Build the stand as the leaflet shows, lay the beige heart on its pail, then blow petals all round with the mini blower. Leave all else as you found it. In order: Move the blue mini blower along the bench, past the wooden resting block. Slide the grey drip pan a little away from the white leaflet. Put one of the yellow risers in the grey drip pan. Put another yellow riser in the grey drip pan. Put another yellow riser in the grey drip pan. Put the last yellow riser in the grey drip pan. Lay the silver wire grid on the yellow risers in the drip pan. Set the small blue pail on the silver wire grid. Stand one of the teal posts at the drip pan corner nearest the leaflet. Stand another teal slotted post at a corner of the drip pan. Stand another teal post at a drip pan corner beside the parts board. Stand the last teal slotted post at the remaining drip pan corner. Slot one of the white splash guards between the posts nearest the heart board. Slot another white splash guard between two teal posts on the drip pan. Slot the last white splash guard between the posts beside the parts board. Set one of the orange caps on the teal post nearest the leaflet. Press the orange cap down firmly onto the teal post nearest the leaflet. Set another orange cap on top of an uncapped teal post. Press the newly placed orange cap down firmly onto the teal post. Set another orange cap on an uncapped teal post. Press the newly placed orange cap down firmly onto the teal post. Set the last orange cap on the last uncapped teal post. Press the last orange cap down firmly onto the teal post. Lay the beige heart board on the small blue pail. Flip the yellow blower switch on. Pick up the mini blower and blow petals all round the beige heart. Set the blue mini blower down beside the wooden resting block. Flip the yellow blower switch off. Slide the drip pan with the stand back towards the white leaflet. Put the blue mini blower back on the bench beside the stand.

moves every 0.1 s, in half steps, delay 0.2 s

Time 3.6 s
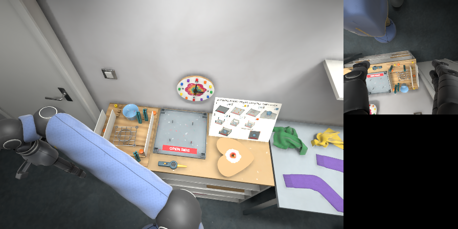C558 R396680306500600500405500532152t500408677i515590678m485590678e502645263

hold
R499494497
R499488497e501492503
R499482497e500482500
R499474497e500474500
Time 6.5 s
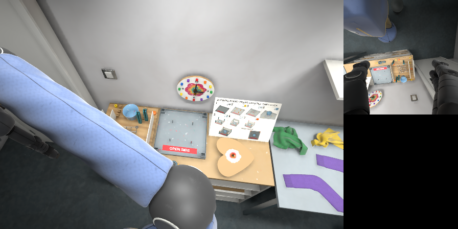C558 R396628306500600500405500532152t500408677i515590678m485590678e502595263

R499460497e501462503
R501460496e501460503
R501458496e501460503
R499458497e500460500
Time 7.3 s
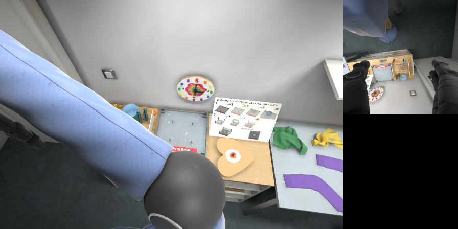C558 R396610306500600500405500532152t500408677i515590678m485590678e502577263

R499456497e501460503
R498458496e499460502
R498460496e499460502
R501458496e502460501
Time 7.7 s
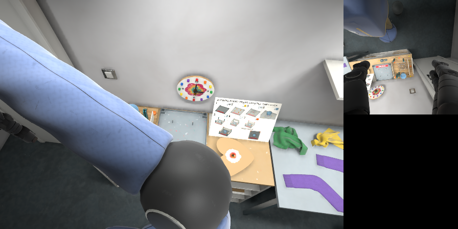C558 R396601306500600500405500532152t500408677i515590678m485590678e502568263

R501458496e501462503
R499458497e501462503
R499460497e501462503
R499460497e501462503
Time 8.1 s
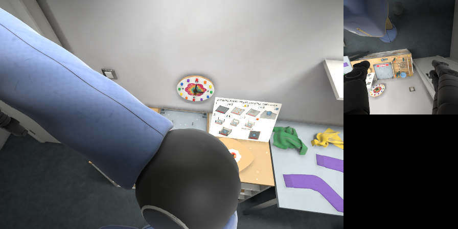C558 R396592306500600500405500532152t500408677i515590678m485590678e502559263

R498462496e500460500
R498468496e499458497
R499476494e499466497
R501482496e500480500
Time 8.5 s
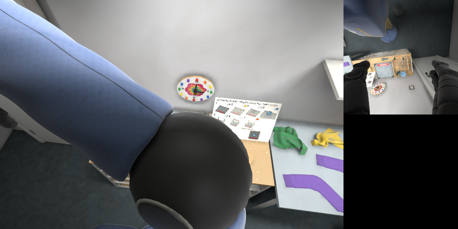C558 R396585306500600500405500532152t500408677i515590678m485590678e502551263

R501488498e501492503
Re501498506
hold
hold
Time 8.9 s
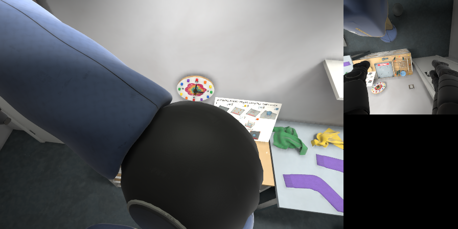C558 R396580306500600500405500532152t500408677i515590678m485590678e502545262

hold
hold
Re500496490
Re499488470
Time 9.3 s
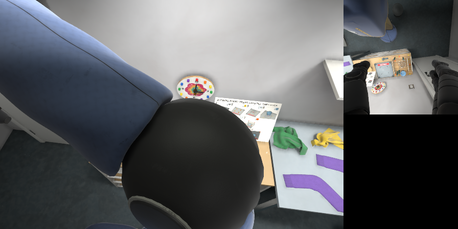C558 R396580306500600500405500532152t500408677i515590678m485590678e502545263

Re499484460
Re498484457
Re500486458
Re499488463
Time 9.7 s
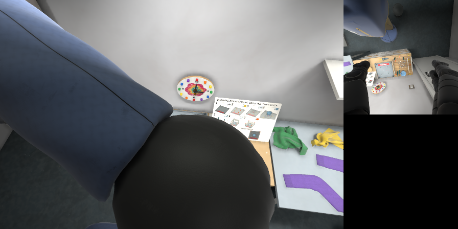C558 R396580306500600500405500532152t500408677i515590678m485590678e502543257

hold
hold
hold
B500501500
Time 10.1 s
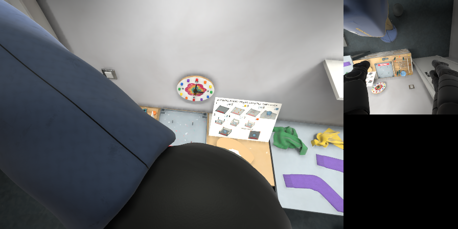C558 R396580306500600500405500532152t500408677i515590678m485590678e502541250

B500506502
B500514504
B500523507
B500530509
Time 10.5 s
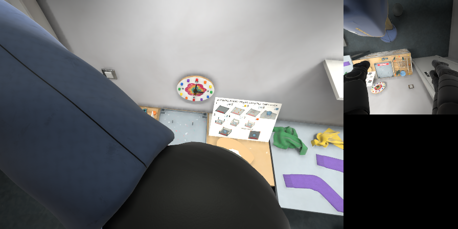C558 R395580306499600500405499532152t500408677i515590678m485590678e500540250

B499537512
B499544514
B500549515
B500555516
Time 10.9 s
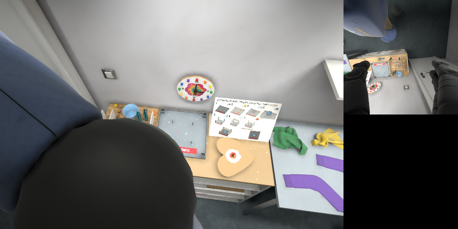C558 R377580308500600500404500529152t500408677i515590678m485590678e486541255

B499558518
B498560519
B499561519
B499563519
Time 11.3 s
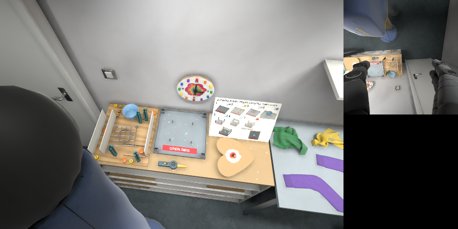C558 R349580311499600500403499524152t500408677i515590678m485590678e462540263

B499560518
B499559518
B499556517
B499551516
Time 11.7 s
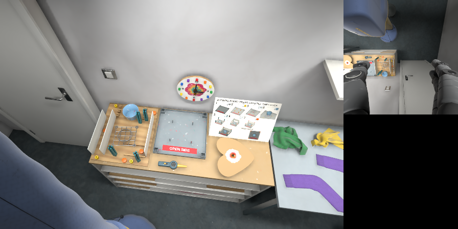C558 R317580312500600500402500518152t500408677i515590678m485590678e434540270

B499546514
B500541513
B500533510
B500525508
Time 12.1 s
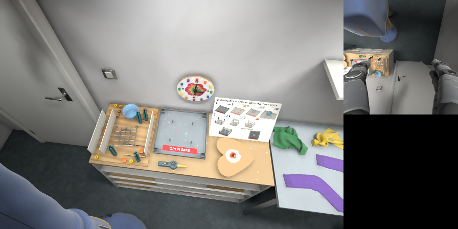C558 R291580311500600500401500514152t500408677i515590678m485590678e409540275

B500517505
B500509503
hold
hold
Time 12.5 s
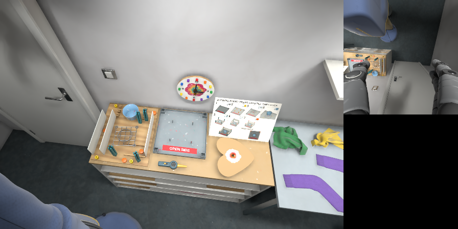C558 R280580310500600500401500511152t500408677i515590678m485590678e397540278

hold
hold
hold
hold
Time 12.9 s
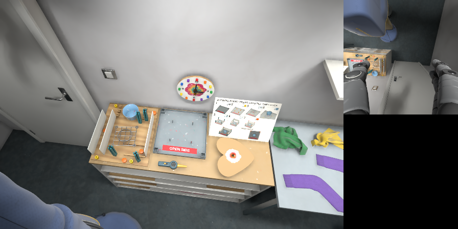C558 R281580310500600500401500511152t500408677i515590678m485590678e395540278

R499498497500502500500
R504498498499506502500
R504498501496510502500
R503500502496512502500
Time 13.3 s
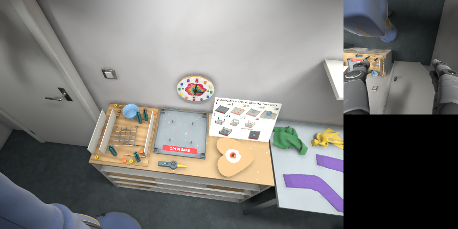C558 R280580310500600500401500513152t500408677i515590678m485590678e395540278

R502502504496516502500
R502502504493520503500
R503502507493524503500
R502504511492528504500
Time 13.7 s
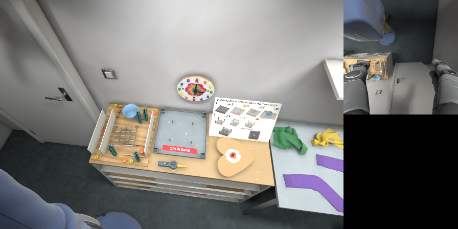C558 R281580312498600496403499524152t500408677i515590678m485590678e397540279

R504504512491530503500
R505504513489534505500e518504527
R503506517488538504500e521504526
R504508519486542503500e525504524
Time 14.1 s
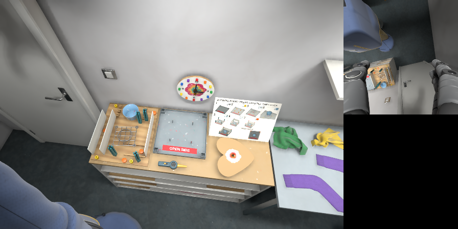C558 R281581314494599490410499544152t500408677i515590678m485590678e401540282

R504508522486544503500
R505508525483548503500
R505510528482552502500
R507512532482554502500
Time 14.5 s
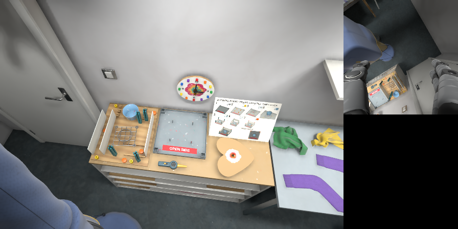C558 R282584320487598482430504571152t500408677i515590678m485590678e406541288

R507514536481554499500
R507516539480558498500
R506518543480560498500
R510522546477564498500
